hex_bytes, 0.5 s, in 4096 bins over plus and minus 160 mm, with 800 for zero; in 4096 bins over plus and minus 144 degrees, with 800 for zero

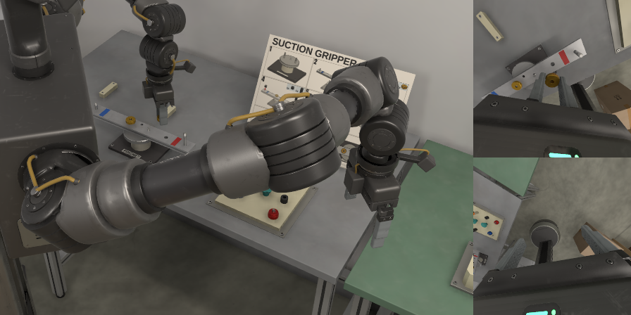R 256 893 847, 0 100 0, 26 0 -97, 110. L -160 1160 1448, 0 100 0, 29 0 -96, 26. Base. Camera 1311, 2 67 74, 100 -3 0

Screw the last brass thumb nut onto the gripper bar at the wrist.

8008008008008008000006C96299418038026FDFFF800800800
